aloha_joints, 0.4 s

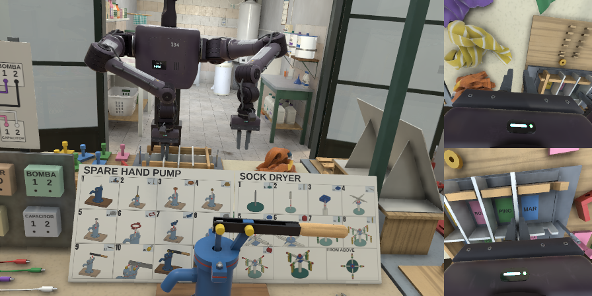R joints 86 7 -116 102 -65 -9 4, 346 15 79, 0 0 -100, -1 -100 0, 5. L joints 112 55 -128 98 -69 10 -49, 486 324 194, 0 0 -100, 0 -100 0, 21. Torso joints 835. Base. Camera 1819 78 664, -93 12 -34, 9 99 8
[1.959, 0.952, -2.227, 1.710, -1.209, 0.174, -0.851, 0.19, 1.500, 0.120, -2.020, 1.775, -1.138, -0.164, 0.073, 0.05, 0.835, 0.000, 0.000, 0.000]

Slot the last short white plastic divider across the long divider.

[1.958, 0.951, -2.227, 1.708, -1.209, 0.175, -0.852, 0.19, 1.479, 0.111, -2.037, 1.748, -1.119, -0.175, 0.055, 0.00, 0.834, 0.000, 0.000, 0.000]
